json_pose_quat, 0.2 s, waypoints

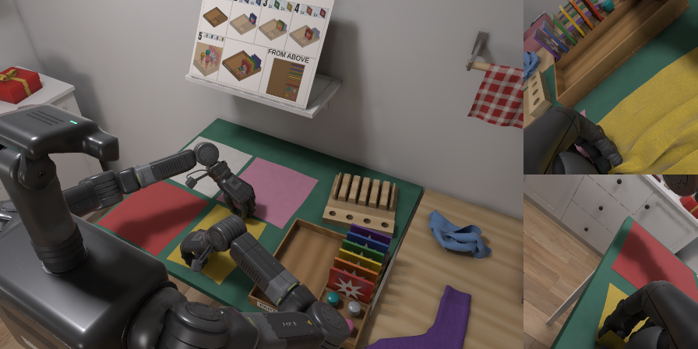R 322 50 14, 0 5 -100, 1 100 5, 5, tips 16 39 123, 21 58 125, 4 59 125, -13 55 122, -27 57 109. L 535 46 15, 0 -4 -100, 1 100 -4, 7, tips 15 -38 123, 21 -58 125, 4 -60 125, -12 -55 122, -28 -56 109. Base. Camera -153 -475 956, 63 40 -67, 51 -86 -3
{"right": {"position": [0.322, 0.050, 0.014], "rotation": [0.001, -0.005, -1.000, -0.026], "gripper": 0.005, "thumb": [0.016, 0.039, 0.123], "index": [0.021, 0.058, 0.125], "middle": [0.004, 0.059, 0.125], "ring": [-0.013, 0.055, 0.122], "little": [-0.027, 0.057, 0.109]}, "left": {"position": [0.535, 0.046, 0.015], "rotation": [0.001, -0.004, -1.000, 0.022], "gripper": 0.007, "thumb": [0.015, -0.038, 0.123], "index": [0.021, -0.058, 0.125], "middle": [0.004, -0.060, 0.125], "ring": [-0.012, -0.055, 0.122], "little": [-0.028, -0.056, 0.109]}, "base": [0.000, 0.000, 0.000]}

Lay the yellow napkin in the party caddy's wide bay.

{"right": {"position": [0.322, 0.049, 0.015], "gripper": 0.000, "thumb": [0.017, 0.055, 0.117], "index": [0.020, 0.048, 0.121], "middle": [0.004, 0.054, 0.123]}, "left": {"position": [0.534, 0.046, 0.016], "gripper": 0.000, "thumb": [0.017, -0.047, 0.120], "index": [0.021, -0.053, 0.123], "middle": [0.004, -0.056, 0.123], "ring": [-0.012, -0.054, 0.122]}}
